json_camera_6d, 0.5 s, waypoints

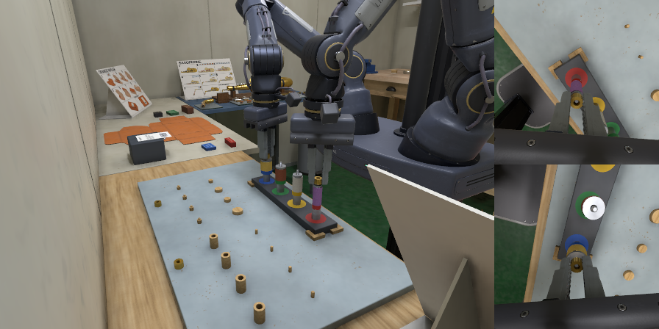R 50 -30 782, 3 93 37, -69 29 -66, 14. L 139 24 600, 3 93 36, -98 -5 19, 14. Base. Camera 1174, -3 -93 -37
{"right": {"position": [0.050, -0.030, 0.782], "rotation": [0.719, 0.234, -0.655, -0.694, 0.288, -0.660], "gripper": 0.014}, "left": {"position": [0.139, 0.024, 0.600], "rotation": [-0.199, 0.362, -0.911, -0.980, -0.050, 0.195], "gripper": 0.014}, "base": [0.000, 0.000, 0.000]}

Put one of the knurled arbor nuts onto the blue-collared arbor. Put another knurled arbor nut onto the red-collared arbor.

{"right": {"position": [0.049, -0.030, 0.782], "rotation": [-0.311, 0.363, -0.878, -0.950, -0.087, 0.300], "gripper": 0.000}, "left": {"position": [0.139, 0.026, 0.600], "rotation": [-0.971, 0.112, -0.213, -0.240, -0.354, 0.904], "gripper": 0.000}, "base": [0.000, 0.000, 0.000]}
